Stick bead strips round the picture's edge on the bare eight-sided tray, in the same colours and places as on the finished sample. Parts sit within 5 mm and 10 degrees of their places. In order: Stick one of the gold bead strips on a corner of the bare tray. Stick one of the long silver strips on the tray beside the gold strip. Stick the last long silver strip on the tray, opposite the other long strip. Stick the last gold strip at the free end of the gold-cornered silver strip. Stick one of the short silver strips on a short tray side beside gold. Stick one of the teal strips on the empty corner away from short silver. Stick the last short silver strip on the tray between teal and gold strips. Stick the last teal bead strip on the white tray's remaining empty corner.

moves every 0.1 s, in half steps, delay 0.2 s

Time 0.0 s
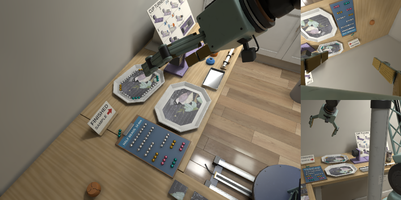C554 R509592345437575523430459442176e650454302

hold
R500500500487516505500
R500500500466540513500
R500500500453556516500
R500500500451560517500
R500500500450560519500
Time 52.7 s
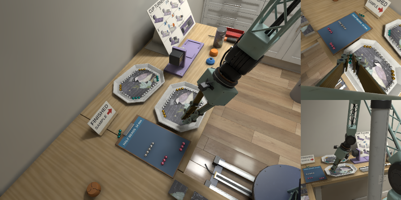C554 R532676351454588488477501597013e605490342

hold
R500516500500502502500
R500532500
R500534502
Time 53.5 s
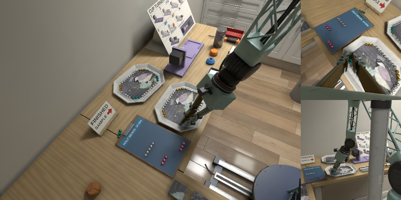C554 R532682351454588489477500597013e601494344

hold
hold
hold
hold
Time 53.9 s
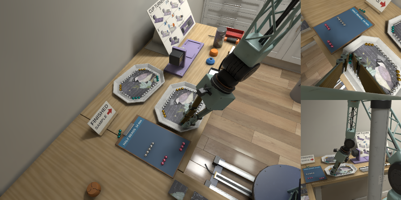C554 R532683351454588489478500597017e600495344

R500488498
R500478498
R500482500
R496494501500500500483
R496500501
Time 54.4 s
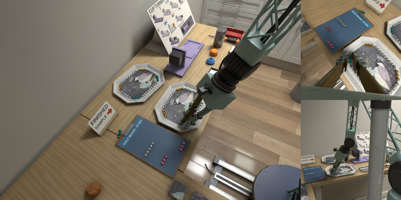C554 R532680351454588489478500597017e602493343

R500502500
R500506500
R500508500
R500510500
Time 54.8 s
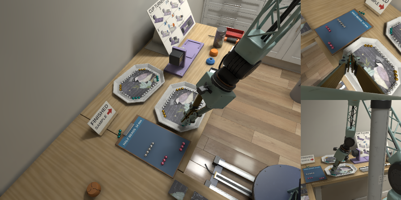C554 R532680351454588489478500597000e602493343

R500510500
hold
hold
R500482500
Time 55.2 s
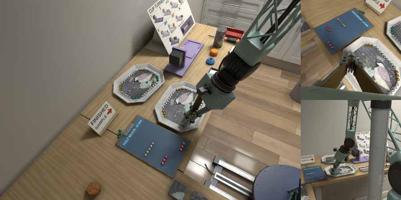C554 R532681351454588489478500597000e601494343

R496460499500498500520
R484456488500488500500
R468470478500476500500
R454480469500468500500
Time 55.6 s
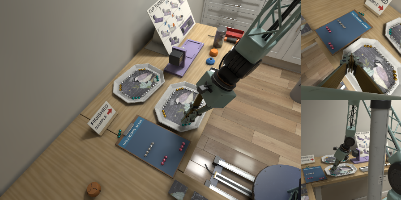C554 R531677351454588489477500597000e604491342

R444480458500466500500
R429484451498464501500
R422490445498464501500
R420498445498464501500
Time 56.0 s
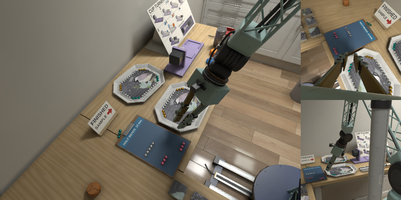C554 R522671344457588480457499590026e603490338

R417502442497464503500
R420508447497464503500
R426512448497464503500
R439516455497468503500
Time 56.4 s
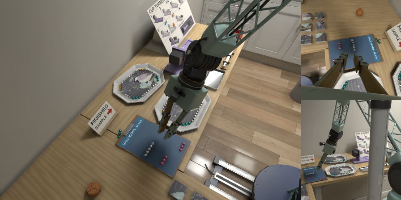C554 R505670332465588469434501575026e594497334

R452518466497474505500
R470514479499482506500
R484510488499490506500
R495502495497496503500
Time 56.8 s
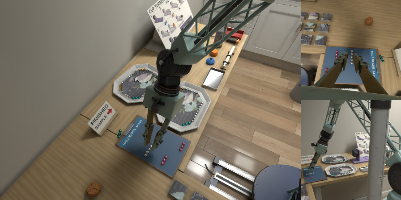C554 R491673323474588461418501557026e583507331

R498500501
R498502500500500502500
hold
hold
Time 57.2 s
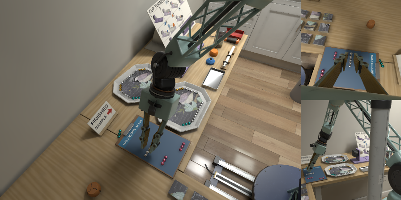C554 R489675321475588459415501553026e581509331

hold
R500514500
R500528500500498500500
R500532500
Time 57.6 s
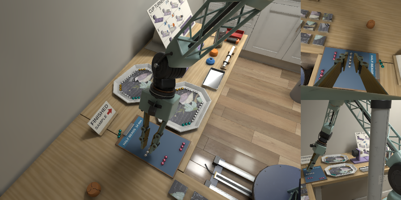C554 R489675321474587459415500553026e581509331

R500524502
R500512502
R500506500
R500502498
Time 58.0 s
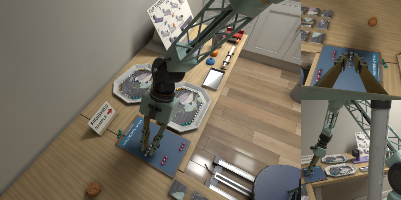C554 R489680321475587458414500552026e579513332

R500502500500500500481
hold
hold
hold
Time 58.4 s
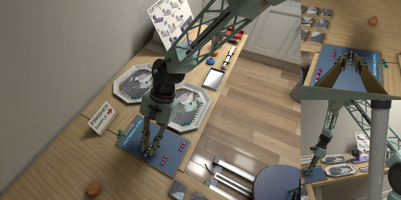C554 R489681321475587458414500552026e578514332

hold
hold
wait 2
R500476500
R502454500500504500500
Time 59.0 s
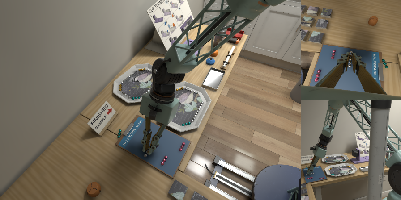C554 R489681321475587458414500552013e578514332

R506454508500516500500
R509476512500530500500
R516486518500536500500
R519486523500538500500
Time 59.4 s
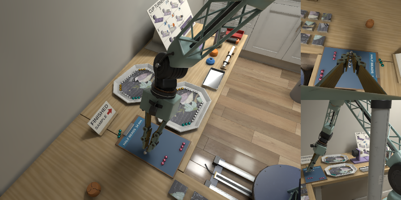C554 R490674322472587460417500557013e582508331

R521488525500538498500
R523490526500538498500
R524492528502538499500
R526492531502538499500
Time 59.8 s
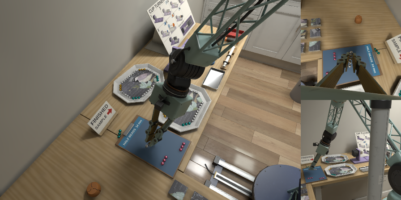C554 R493672326462587469437500578013e588501330

R527496533500538498500
R529498533500538498500
R529500533502536499500
R528502531502534499500
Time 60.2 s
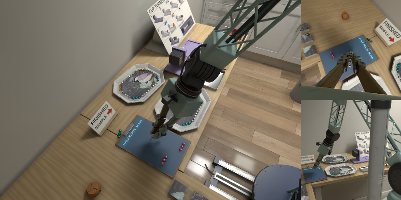C554 R499670333454587481462501593013e594495329

R526502529502532499500
R523502526500530498500
R521504523500528498500
R517504522502526499500
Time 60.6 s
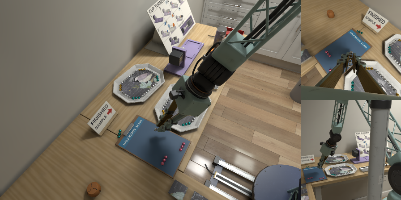C554 R505670340451587493487500599013e597491327

R518506521502524499500
R516506520502524499500
R516504520500524500500
R516506520500524500500
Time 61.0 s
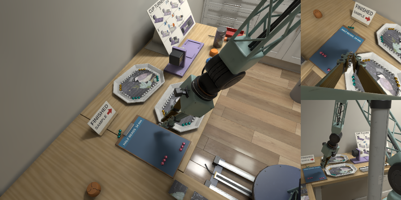C554 R509671345451587503507500600013e597490326

R516506520502524500500
R514508520502524499500
R514508520502526499500
R514510520500528498500
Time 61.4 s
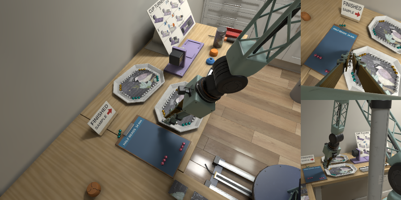C554 R513672349452587511525501597013e597490325

R514512518500528498500
R513512515502526499500
R510510510502520500500
R507506506502512500500
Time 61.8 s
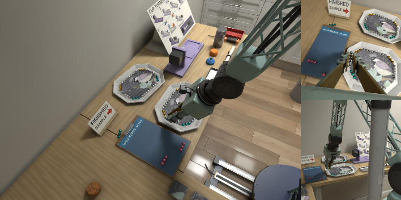C554 R516674353456588520543501590013e595491323

R503502503500506500500
hold
hold
R500516500
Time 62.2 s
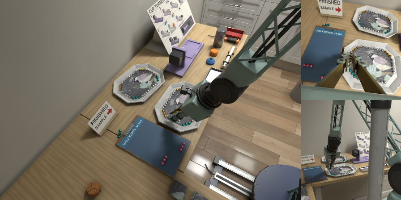C554 R517676355458587525552500585013e594492321

R500532500
R500534500
R502522499
R500512500
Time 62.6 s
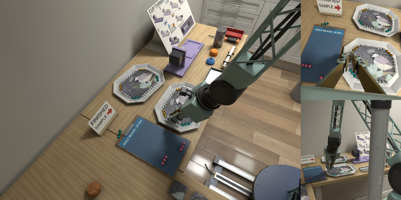C554 R517679355459588525552500585013e592494322

R500508500500500500510
R500502500500500500504
hold
hold
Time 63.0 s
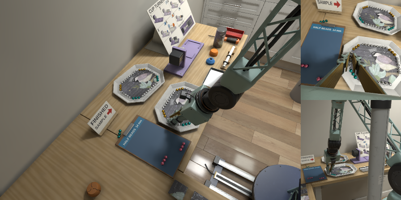C554 R518683355458587525552500585014e589497322

hold
hold
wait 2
R500488500
R500478500
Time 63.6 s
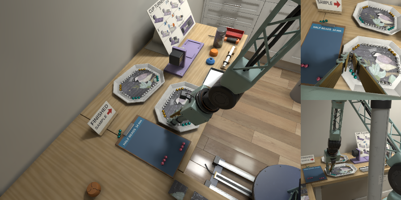C554 R518683355458587525552500585017e589497322

R498482501
R495494503500500500483
hold
R500502500
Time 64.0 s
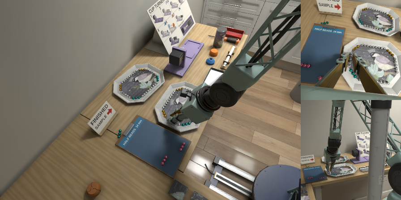C554 R517679355458587525552500585017e591495322

R500506500
R500510500
R500510500
R500510500
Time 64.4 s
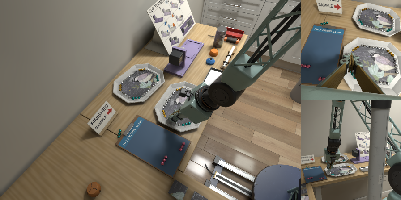C554 R517680355458587525552500585000e591495322

hold
hold
R500482500
R498462500500502498516
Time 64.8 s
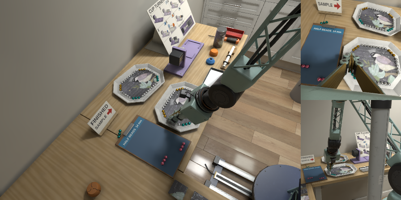C554 R517681355458587525552500585000e590496322

R488460499500506498500
R474478496500512500500
R468486497500516500500
R466484494500516500500
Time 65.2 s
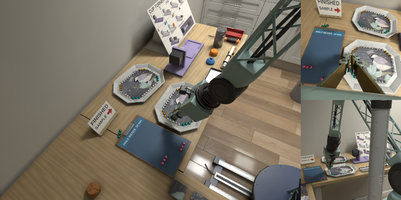C554 R516675355459587526554500584008e594492320

R462488495502516500500
R459492493502516500500
R457490492502514500500
R452490495500516502500
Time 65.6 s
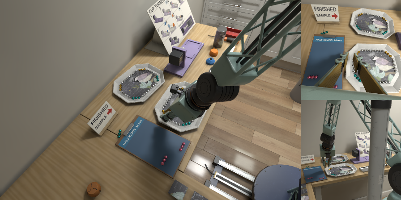C554 R509672354462587531563500577022e591493315

R444494493500516502500
R440496492502516500500
R430494490502520500500
R417496487501522502500
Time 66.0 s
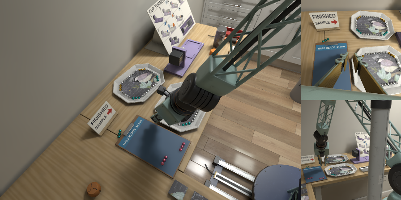C554 R498671352466587535572500569022e587496311

R407504487501524502500
R403506486501526502500
R402512488503528503500
R402516488503528505500
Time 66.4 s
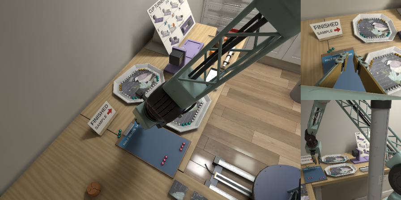C554 R481670350473588540583499556022e578506305

R414522490503526505500
R432522493505524505500
R456518496505516505500
R476512499503508505500
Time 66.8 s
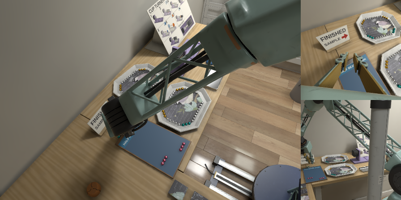C554 R461674347483588545593498538022e565524301

R491504504
R495504503501500504500
hold
hold
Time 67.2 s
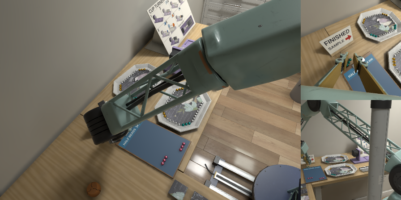C554 R454677346487587547596499529022e560532299

R502502500
R500514500
R500528502
R500532502
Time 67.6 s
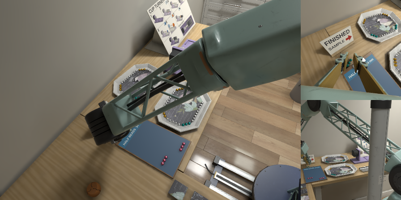C554 R454677346486587548596500529022e560532299

R500522500
R500512498
R500508500
hold
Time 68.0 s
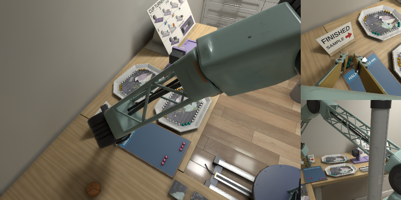C554 R454682346486587548596500529022e558536299

hold
R500500500500500500485
hold
hold
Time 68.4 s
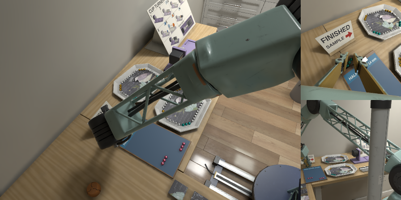C554 R454683346485587548596500529022e558536299

hold
hold
hold
R500476500
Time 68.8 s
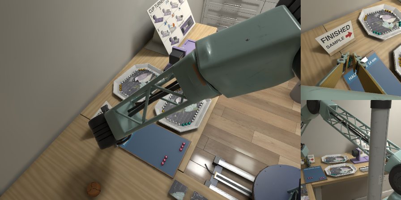C554 R454683346485587548596500529013e558536299

R508454502500498500500
R540448515500494500500
R572462535500490500500
R592474546498490500500
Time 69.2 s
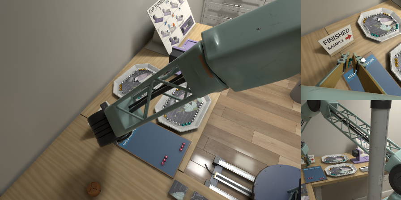C554 R455677346484586548595500531013e560533299

R596480545497492497500
R594486544499494496500
R594488544499496496500
R594490546499496496500
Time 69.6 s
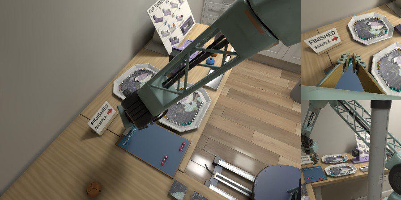C554 R475672356479586546592502539013e571514305

R596494547499494496500
R596498545501494496500
R594498544501496496500
R594502546501496496500
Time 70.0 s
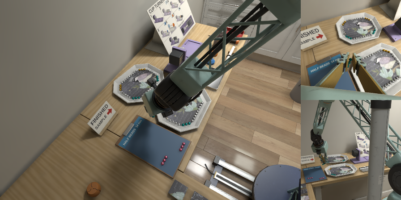C554 R496670365477586545590502544013e582502312

R596502547501496496500
R596504545501496496500
R596506545501494496500
R594510544499494498500
